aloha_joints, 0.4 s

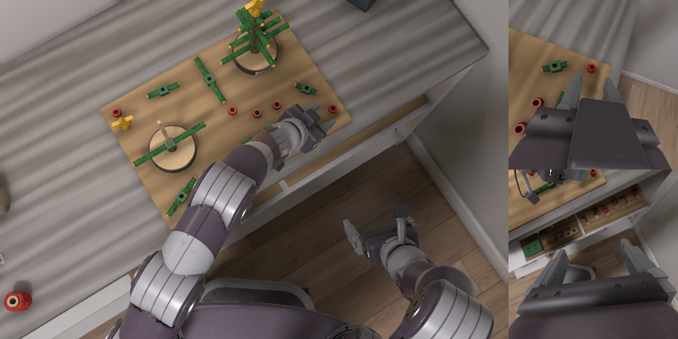R joints 30 -9 43 137 118 31 13, 332 -229 970, 56 21 -80, 35 -94 0, 94. L joints -27 47 29 74 -39 -20 26, 574 -124 881, 52 -51 -68, -69 -72 1, 41. Torso joints 719. Base. Camera 148 8 2163, 22 1 -97, 7 -100 1
[-0.465, 0.829, 0.510, 1.286, -0.684, -0.355, 0.450, 0.44, 0.525, -0.165, 0.752, 2.392, 2.067, 0.547, 0.233, 1.00, 0.719, 0.000, 0.000, 0.000]

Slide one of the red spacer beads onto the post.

[-0.478, 1.008, 0.355, 1.170, -0.835, -0.288, 0.620, 0.44, 0.527, -0.165, 0.752, 2.394, 2.064, 0.549, 0.233, 1.00, 0.719, 0.000, 0.000, 0.000]
